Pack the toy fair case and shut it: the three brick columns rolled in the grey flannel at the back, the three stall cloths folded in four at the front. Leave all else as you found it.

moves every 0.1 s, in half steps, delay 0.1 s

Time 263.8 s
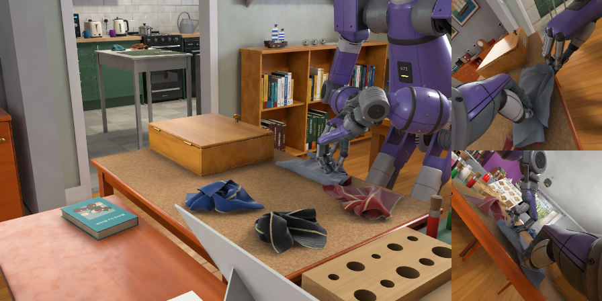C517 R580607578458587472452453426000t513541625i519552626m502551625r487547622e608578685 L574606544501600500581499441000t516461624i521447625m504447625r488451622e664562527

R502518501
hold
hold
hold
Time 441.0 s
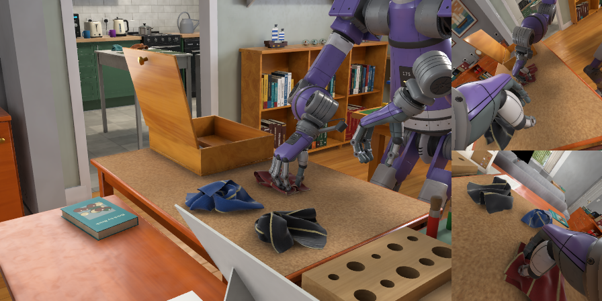C517 R542611527500600499414500450018t515527625i521559626m504561625r487561622e566569615 L584579485500600500569500428031t515476625i521430625m504430625r487430622e668545481

R499508502t500508499i500494499m500495500r500495500
R499508502t501503499i500492499m500495500r500495500
Ri500493499m500495500r500495500
Ri500494499m500495500r500495500
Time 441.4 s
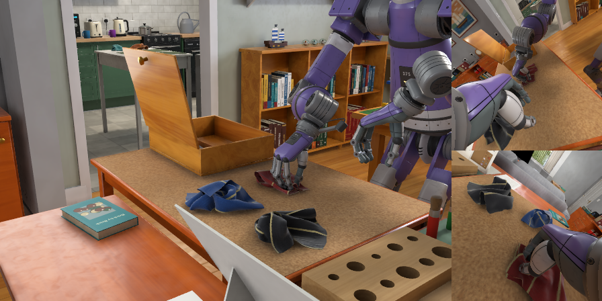C517 R542611527500600499414500450009t514530625i521552626m504555625r487555622e566569615 L584579485500600500569500428031t515476625i521430625m504430625r487430622e668545481

Rm500495500r500495500
Rm500495500r500495500
Rm500495500r500496500
Rt501515496i499492497m500497498
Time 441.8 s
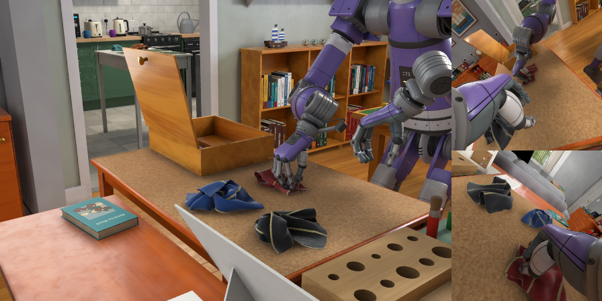C517 R542611527500600499414500450005t515529625i522548625m504550626r487549622e566569615 L584579485500600500569500428031t515476625i521430625m504430625r487430622e668545481

R502508501t503528490i498485493m501494496
Rt504537484i497480490m501492494
R499508502
hold
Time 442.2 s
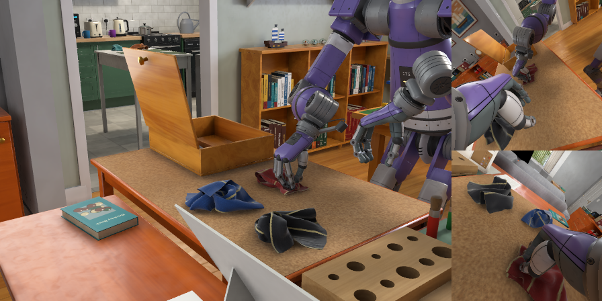C517 R543611527500600499414500450000t514533624i520547625m504548624r487547622e566570615 L584579485500600500569500428031t515476625i521430625m504430625r487430622e668545481

Rm501492496
Rt505535484
Rm501491496
hold
hold
Rt505536484
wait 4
Rm501491495
hold
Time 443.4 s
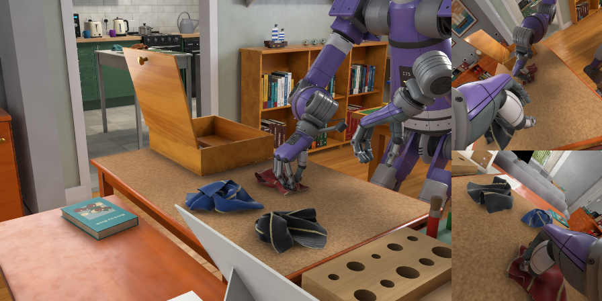C517 R542611527500600499414500450000t515533624i521547625m504547624r487547622e566570615 L584579485500600500569500428031t515476625i521430625m504430625r487430622e668545481

hold
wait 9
R499500502
R498498503
R497492505
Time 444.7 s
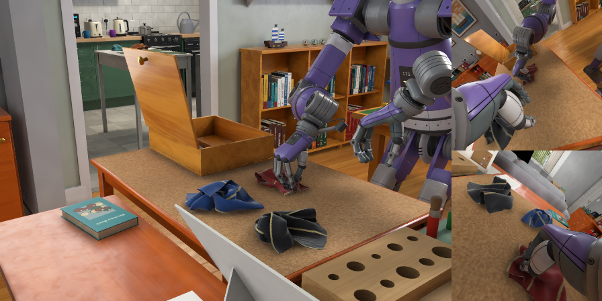C517 R542611527500600500414500450000t515533624i521548625m502547624r487547622e566570616 L584579485500600500569500428031t515476625i521430625m504430625r487430622e668545481

R497484505
R498478506
R498476506
R498478506
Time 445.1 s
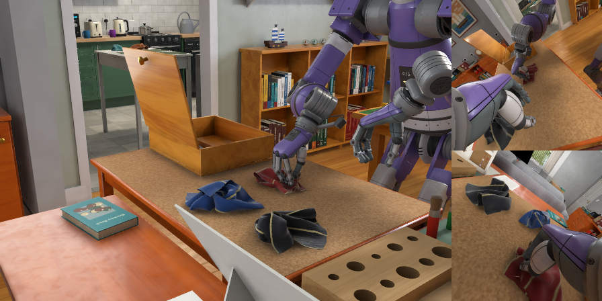C517 R542608528500600499413500450000t515534624i521548625m502547624r487547622e564569616 L583579485500600500569500428031t515476625i521430625m504430625r487430622e668545481

R497478505
R498482503
R498488503502502501500
R499494502
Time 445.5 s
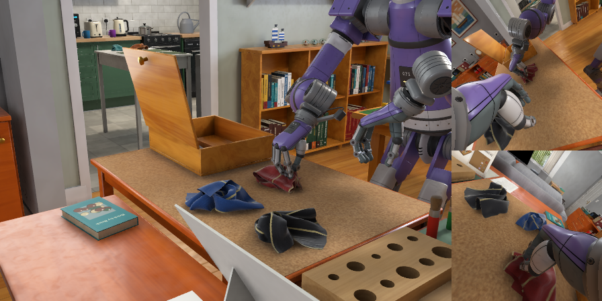C517 R541603529500600500413500450000t515534624i521548625m502547624r487547622e564568617 L583579485500600500569500428031t515476625i521430625m504430625r487430622e668545481

hold
hold
hold
R498490503500498500500
R494478508
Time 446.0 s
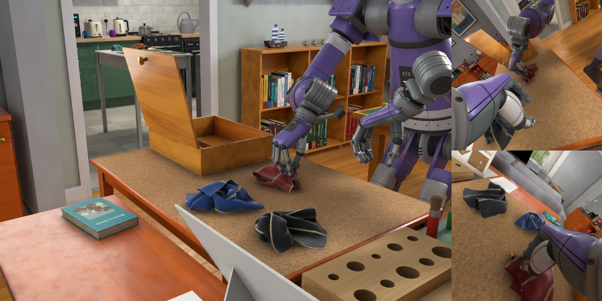C517 R541603529499600500413500450000t515534624i521548625m502547624r487547622e563568617 L584579485500600500569500428031t515476625i521430625m504430625r487430622e668545481

R492464516500498500500
R491458518501498498500
R488450521501496498500
R488450521e477482513
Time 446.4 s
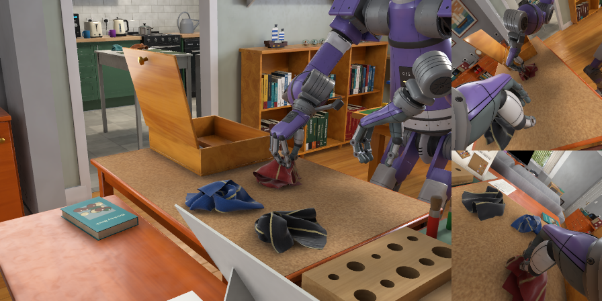C517 R540595532500600500414500449000t515534624i521548625m502547624r487547622e560566619 L583579485500600500569500428031t515476625i521430625m504430625r487430622e668545481

R489450519498498499500e477482513
R491448518497498498500
R493450517495496497500
R494446516493498496500
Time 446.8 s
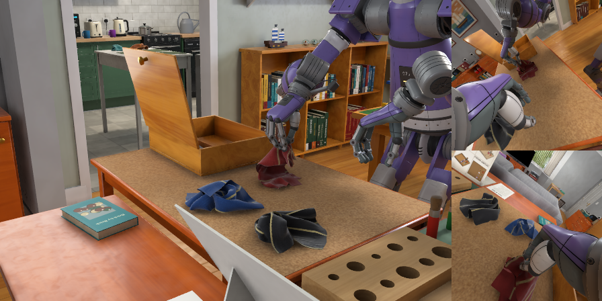C517 R538585536501600499415500447000t515534624i521548625m503546624r487547622e556563621 L583579485500600500569500428031t515476625i521430625m504430625r487430622e668545481

R496446514492498494500
R497446512490498493500
R497446512488498492500
R497446512489498491500
